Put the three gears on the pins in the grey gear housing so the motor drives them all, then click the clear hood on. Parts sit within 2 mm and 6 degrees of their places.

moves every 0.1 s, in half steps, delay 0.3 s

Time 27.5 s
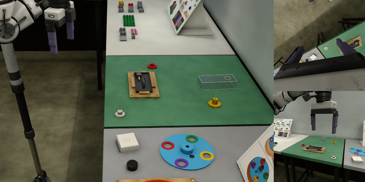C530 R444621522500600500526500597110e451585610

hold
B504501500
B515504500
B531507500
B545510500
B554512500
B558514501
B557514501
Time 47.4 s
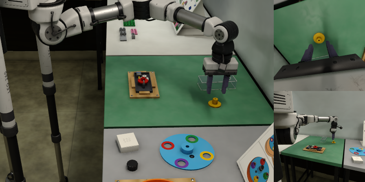C530 R576670537500600500400500493044e509611598

R500544488
R500546490502500500500
R500530496502500500460
R500516500500500498460
R500508500500500498460
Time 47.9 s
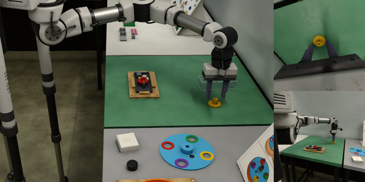C530 R576677536500600500400500493044e509614596

R500504500500500500500
R500500500500500500466
R500500500
hold
hold
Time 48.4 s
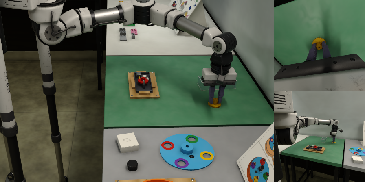C530 R576679536500600500400500493016e509615597

hold
R498480500
R494458502
R476434509
R455426516500502502500
R429440525e466470561
R409464531500502502500
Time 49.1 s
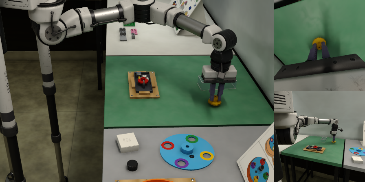C530 R576675536501600500400501493015e509613597

R397484536
R393494536500502502500
R393500536
R393502536498502502500
R393502536498504502500
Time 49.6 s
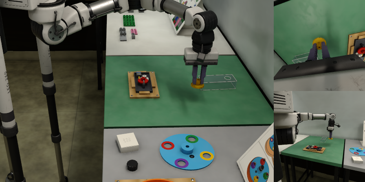C530 R557663542501600501400501495015e500605613

R393500536
R395502534500502502500
R401504532
R423510525
R447512518
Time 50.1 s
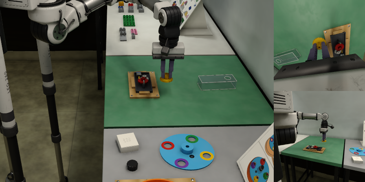C530 R526663553501600500400501497015e480602634

R472512509500502502500
R490510504
R498506500
R500504500
hold
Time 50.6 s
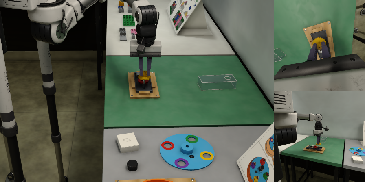C530 R511665558500600500400500498015e473603640

hold
hold
R500504500
R500508500
R500510500
R500508500
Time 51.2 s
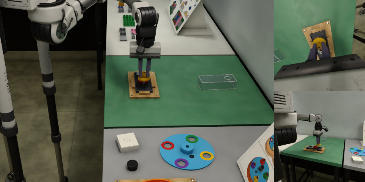C530 R511666558500600500400500498015e473603640

R500510500
R500512500
R500514500
R500516500
R500514500
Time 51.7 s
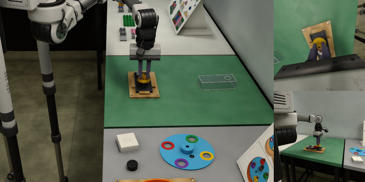C530 R511669558500600500400500498015e473605640

R500512500
hold
R500502500
hold
hold
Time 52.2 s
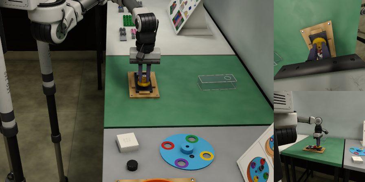C530 R511672558500600500400500498015e473606640

R500502500500500500514
hold
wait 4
R500488500500500500540
R500468500500500500540
R510458504500494500540
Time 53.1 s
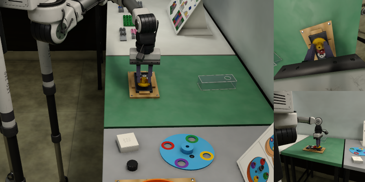C530 R511672558500600500400500498029e473606640

R528466507500484500528
R552480510500466500500
R579490513500448500500
R595496516500436500500
R599498518500432500500
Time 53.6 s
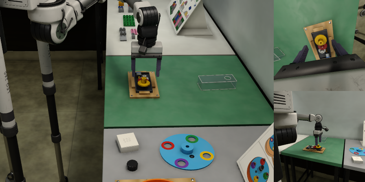C530 R514665559500600500400500493086e473603639

R601500520500430498500
R601500520500428498500
R601500520502428498500
R603500520502430498500
R603502520502430498500
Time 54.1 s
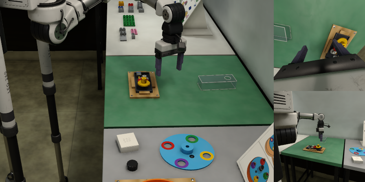C530 R540664563499600500423499436086e482600631

R603502520500428498500
R601502518500430498500
R597504518502432498500
R585506515502444498500
R564510512500462496500
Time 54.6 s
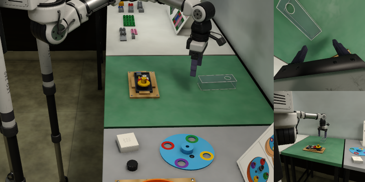C530 R567664568499600500477499403086e494602619

R540512506500480498500
R518512503
R504508500
hold
R500502500
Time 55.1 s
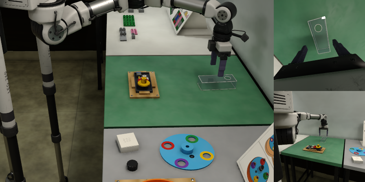C530 R584666571499600500514500401086e502605609

hold
hold
hold
R502534492
R503564486
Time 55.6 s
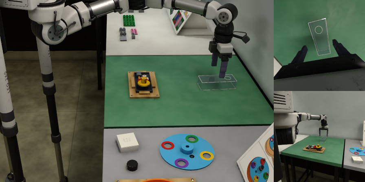C530 R584667571500600500514500401086e502605610

R502562488
R500534496500500498460
R500514500502500498460
R500508500500500500460
R500504500500500500460
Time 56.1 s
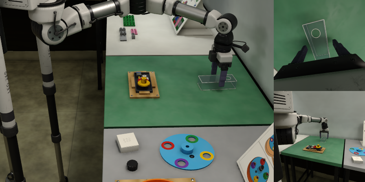C530 R584677569500600500514500401086e503610609

R500502500500500500460
R500500500500500500490
R500500500500500500490
R500500500500500500490
hold
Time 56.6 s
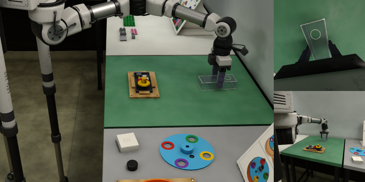C530 R584678569500600500514500401056e503611609

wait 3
R500480500
R498458500500502500500
R484432501500518500500
R466418499500538500500
R436426498500556500500
R408446499500566502500
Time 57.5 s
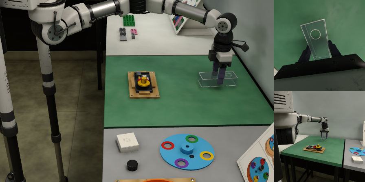C530 R584673569500600500512500401056e503609609

R392472500500572502500e441482570
R384490498500572502500
R380502496500572504500
R380502496500572504500
R382500498498572502500
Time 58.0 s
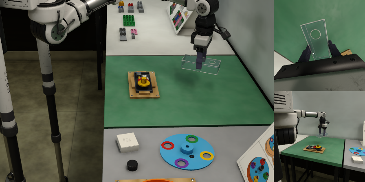C530 R562658569501600501458501409056e491599622

R382500498498572502500
R382504496500572504500
R384508496500570504500
R396516498500560502500
R416526499500546502500
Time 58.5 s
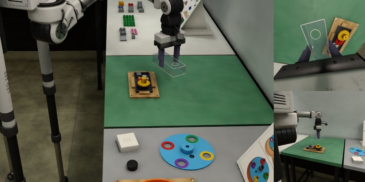C530 R531659569501600500411501454056e474599637

R450536498500526502500
R478540499498510502500
R494528498
R500514500500500500500
R500504500
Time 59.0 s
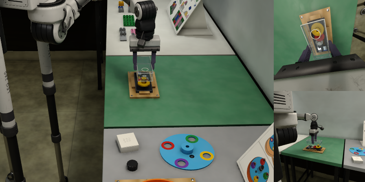C530 R511665568501600501400501493056e463603645

R500502500
R500502500
hold
hold
hold
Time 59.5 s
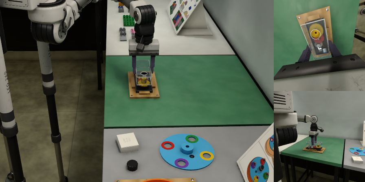C530 R510668568500600500400500493056e463605645

R502510500496500492500
R502522498493500486500
R502526498496500488500
R500520500
R500512502
R500504506
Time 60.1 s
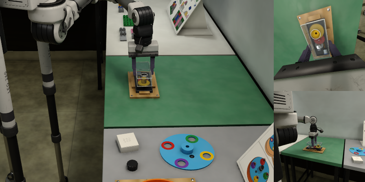C530 R510671568506600498400506493056e460608647

R500502504502500500500e502506500
R498502500504500502500
R496502498
R496500498
R496504498500500506500
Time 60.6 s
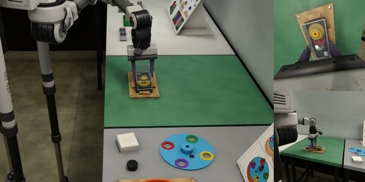C530 R511673569508600498401507493056e460609648

R500508500500500512500
R502510500
R502508500500500504500
hold
hold
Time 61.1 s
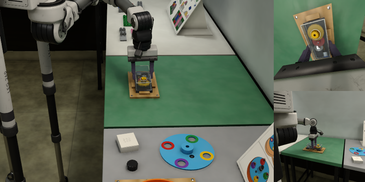C530 R510675569502600500400502493056e463610646

R500510500
R500516500
R500520500
R500522500
hold
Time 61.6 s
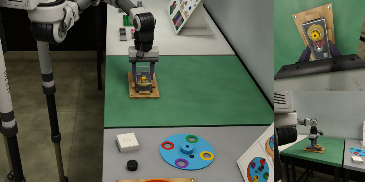C530 R510675569501600500400501493056e463610646

hold
R500512500
R500504498
R500500498
R500496500
R500494500
hold
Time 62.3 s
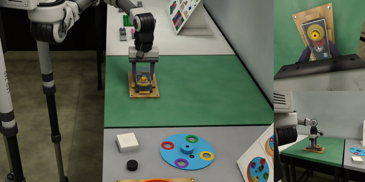C530 R510675569501600500400501493056e463610646

hold
R500498500
hold
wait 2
R500504500
R500508500500500500524
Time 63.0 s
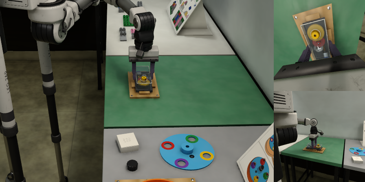C530 R510675568501600500400501493056e463609646

hold
R500502500
hold
hold
hold
R500498500
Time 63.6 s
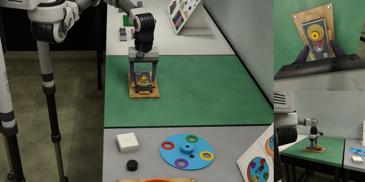C530 R510676569501600500400501493079e463610646

R500482500
R500462500
R500436500
R498416500
R492410500
R488416500
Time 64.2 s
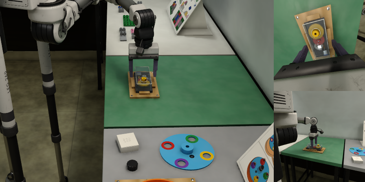C530 R510670568501600500400501493080e463608646

R490434500
R492456500
R496480500
hold
R500500500
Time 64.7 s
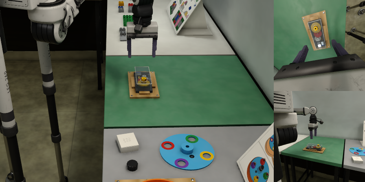C530 R508650569501600500400501493080e459598645

hold
hold
hold
hold
hold
